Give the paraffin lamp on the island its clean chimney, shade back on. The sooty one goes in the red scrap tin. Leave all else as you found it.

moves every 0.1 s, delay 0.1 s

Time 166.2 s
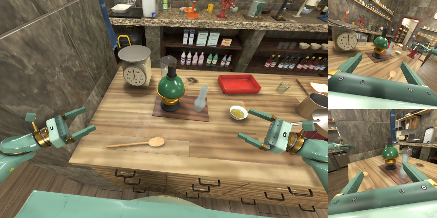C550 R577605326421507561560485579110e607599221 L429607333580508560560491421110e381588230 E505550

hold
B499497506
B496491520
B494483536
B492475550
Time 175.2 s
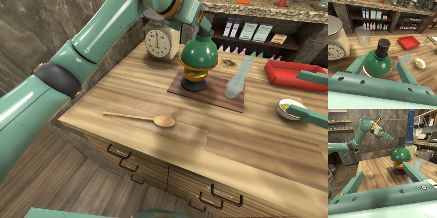C550 R576552312421507561560485579110e622583214 L527540375563553557567500426084e438551318 E505550

E496496
E480476
E454446
E429415
E414398
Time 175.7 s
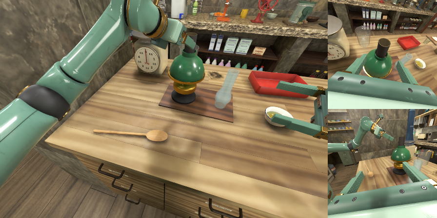C539 R563555321412507547546485588110e623586232 L504543376553553567578500438084e426554305 E496540

E415400
E434422
hold
hold
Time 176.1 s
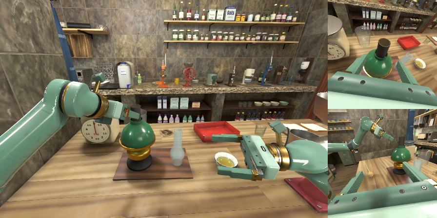C518 R532561333402507518517485598110e618592268 L460549368530553580594500465084e407560276 E478518

R500500499
hold
hold
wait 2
L502504506e501497501
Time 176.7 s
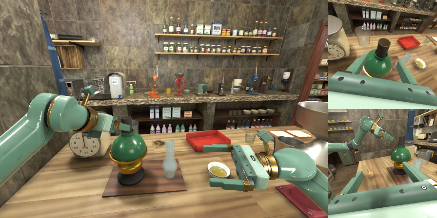C517 R530562334402507516515485598110e617593270 L458550367528553580594500467084e406561274 E477517

L504510513e503495503
R500500500 L506516521e508494506
L508520527499500500500e515497508
L508519525
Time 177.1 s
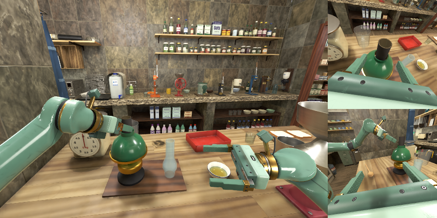C517 R530562334402507516515485598110e617593270 L460555374528553580594500467084e410558277 E477517

L506516520
L504511515
L503508510
L502504505
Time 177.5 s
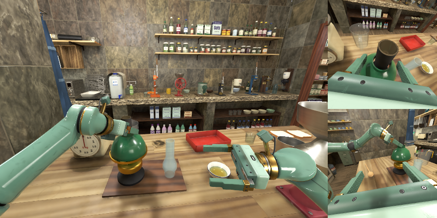C517 R530562334402507516515485598110e617593270 L462562382528554579594500467084e417559279 E477517

hold
hold
L500500499500500500462
hold
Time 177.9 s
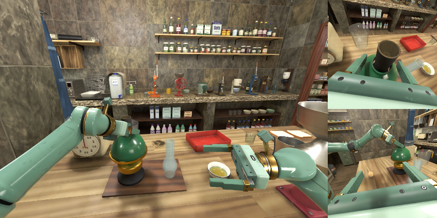C517 R530562334402507516515485598110e617593270 L463562383528554580594500467084e417559280 E477517

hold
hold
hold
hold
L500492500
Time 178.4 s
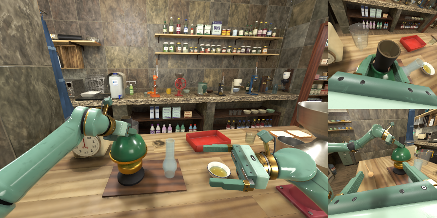C517 R530562334402507516515485598110e617593270 L463563383528554580594500467056e417559280 E477517

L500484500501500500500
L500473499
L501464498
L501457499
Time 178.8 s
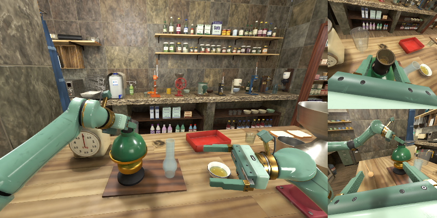C517 R530562334401507516515485598110e617593270 L463552383528553580594500467057e418552281 E477517

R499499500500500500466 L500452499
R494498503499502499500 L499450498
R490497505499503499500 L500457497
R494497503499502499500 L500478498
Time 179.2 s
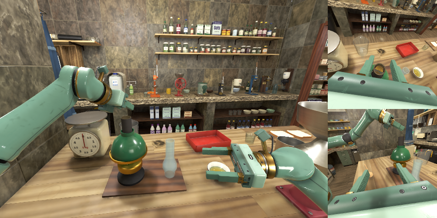C517 R528561335402508518517486598076e617591272 L462532383528553580594500467046e422538281 E477517

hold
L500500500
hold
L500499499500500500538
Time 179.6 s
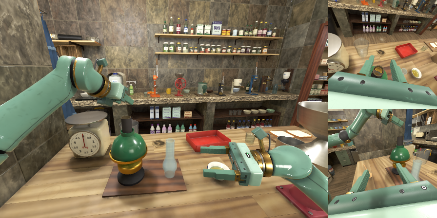C517 R528561335402509519517487598076e618591273 L462530383528553580594500467046e422537281 E477517

hold
hold
hold
L500501499
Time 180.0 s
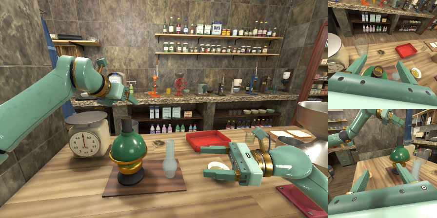C517 R528561335402508519517487598076e618591273 L462530383528553580594500467084e422537281 E477517

L500508499
L500517500
L500529501
L500539501
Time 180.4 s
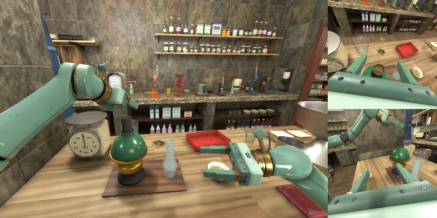C517 R528561335402508519517487598076e618591273 L463538383528553580594500467084e420542281 E477517

L500544500
L500543500
L499535500
L500525500
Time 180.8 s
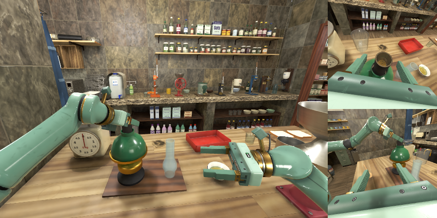C517 R528561335402508519517487598076e618591273 L463556383528553580594500467084e417554280 E477517

L500517500
L500512499
L500507499
hold
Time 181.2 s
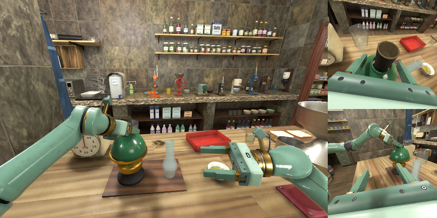C517 R528561335402508519517487598076e618591273 L463562383528553580594500467084e416558279 E477517

hold
L500499499500500500462
hold
hold
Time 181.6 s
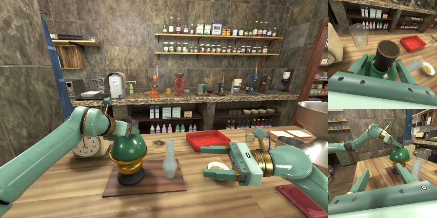C517 R528561335402508519517487598076e618591273 L463562383528553580594500467055e416558279 E477517

L500499500
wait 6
L501499499
hold
hold
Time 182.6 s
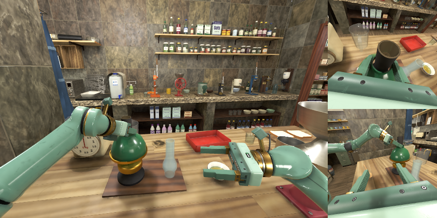C517 R528561335402508519517487598076e618591273 L463562383528553580594500467056e416558279 E477517

L500497500
L500492500
L500485499
L500475499
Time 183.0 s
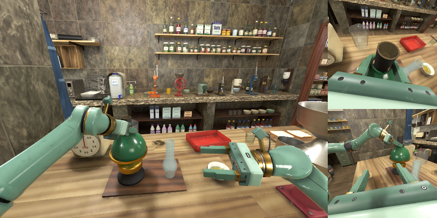C517 R528561335402508519517487598076e618591273 L463560384528553580594500467056e417556280 E477517

L500465499
L500456498
R499499500 L500451498
R494498503499502499500 L500448498e512468501
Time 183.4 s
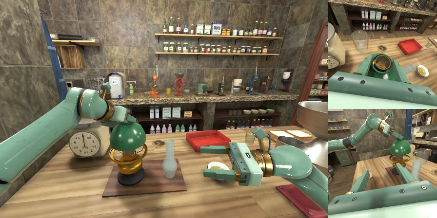C517 R528561335402508519517487598076e618591273 L463544383528553580594500467056e419543281 E477517

R487497507498504498500 L499449495
R478494513497507497500 L496453486
R470491518496509496500 L492458477
R468491518496509496500 L489472471
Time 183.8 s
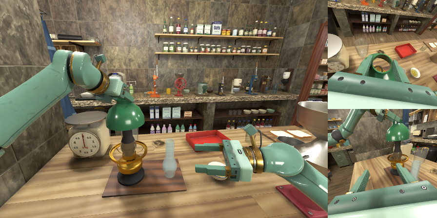C517 R520559340404513526524490596076e619581283 L461523379528553580594500467056e419531279 E477517

R471491517496509497500e500460533 L489486469
R473491517496510497500e486482534 L489493467
R470491520496511496500e469507539 L487497462
R465489522496511495500 L485501458
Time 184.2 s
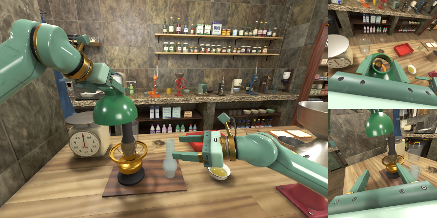C517 R507555349409520538537494593076e613573299 L457516365528553580595500467056e406532274 E477517

R461488524495512495500 L484509456
R460487524495513495500e446496544 L484518457
R460487524495513495500e446488539 L487529463
R460487524495513495500 L490538470
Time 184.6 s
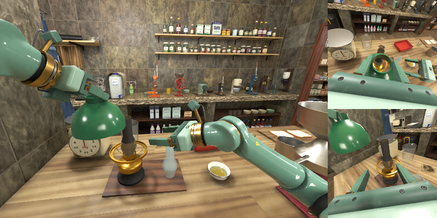C517 R490551360419530551552498585076e591572318 L450522347528553580595500467056e391539264 E477517

R463489522495513495500 L492541477500500500500
R468490519496511496500 L494539482e486532485
R477492513497508497500 L497529487
R486494508498506498500 L499518492
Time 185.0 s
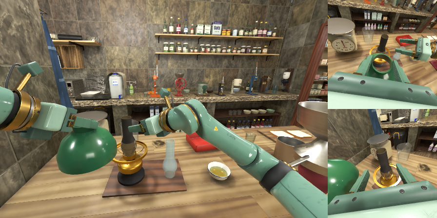C517 R475546369431539561566500575076e572565327 L447539338528552580594500467056e384552258 E477517

R493496504499503499500 L500509496
L500503498
hold
Re503496501
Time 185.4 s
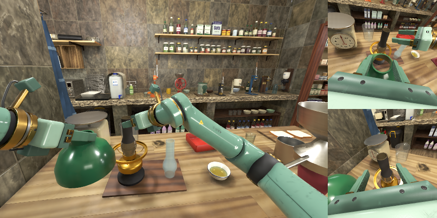C517 R472546371433541563569500573076e568563328 L446542336528553580594500467056e383554256 E477517

hold
hold
hold
hold
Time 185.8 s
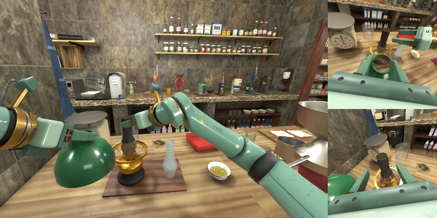C517 R472545371434541563569500573076e569562328 L446542336528553580594500467056e383554256 E477517

R500500499
hold
hold
R500499498
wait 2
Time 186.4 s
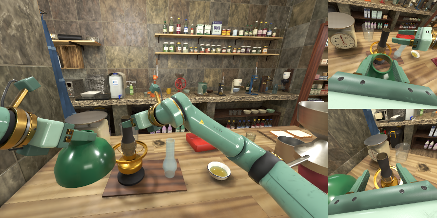C517 R472545371433541563569500573076e569562328 L446542336528553580594500467056e383554256 E477517

hold
R495502504
R489505510
R483509517
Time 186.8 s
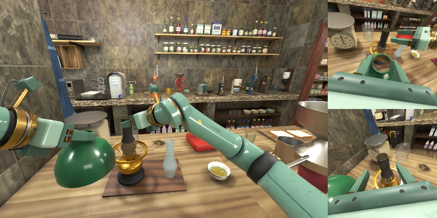C517 R470546373434541563569500573076e567563328 L446542336528553580594500467056e383554257 E477517

R479511521
R480510520e482498501
R484508516e488493502
R489504511
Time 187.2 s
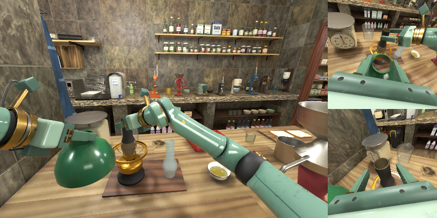C517 R461551382434541563569500573076e559562329 L446542336528553580594500467056e384554256 E477517

R492504507
R496502504
hold
hold
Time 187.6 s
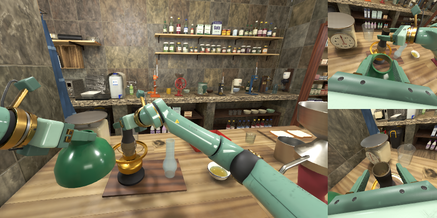C517 R459552384433541563569500573076e557562329 L446542336528553580594500467056e383554256 E477517

R500499499500500500460
R500499499500500500460
R500499499500500500460
hold
hold
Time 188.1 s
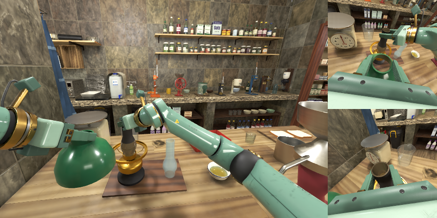C517 R459552384434541563569500573039e557562329 L446542336528553580594500467056e383554256 E477517

hold
R501499499500500500491
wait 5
R500498500
hold
hold
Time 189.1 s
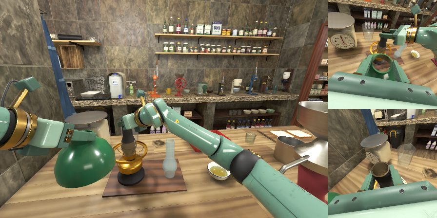C517 R459552384434541562569500573039e557562329 L446542336528553580594500467056e383554256 E477517

hold
R501492498
R501484498
R501474499
R502468501501501500500
